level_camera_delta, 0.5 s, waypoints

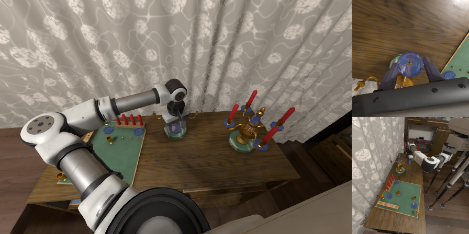R 0 488 385, 1 100 4, -86 2 -50, 55. Base. Camera 1444, 0 73 69, 100 0 0

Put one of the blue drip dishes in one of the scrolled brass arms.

R500510500500500500495 B500500500
